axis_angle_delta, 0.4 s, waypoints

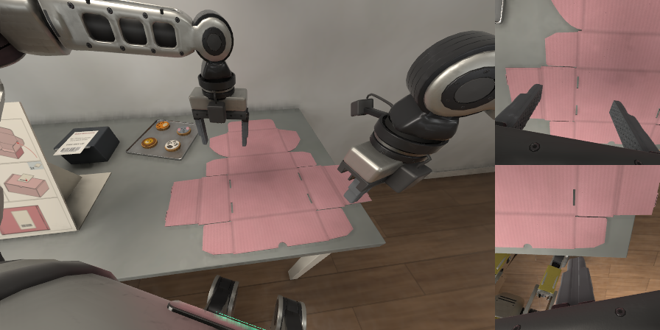R 330 -129 151, 0 0 -100, 60 -80 0, 0. L 421 161 153, 0 1 -100, 20 -98 -1, 90. Base. Head 15 48. Camera 117 20 418, 65 17 -74, 25 -97 0

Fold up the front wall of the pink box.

right position: -3.8 2.2 -5.2; rotation: 0.00 0.00 1.00 34.4; gripper: 0.0
left position: -0.5 -5.7 -9.5; rotation: -0.03 0.00 1.00 10.3
base: 0.0 0.0 0.0
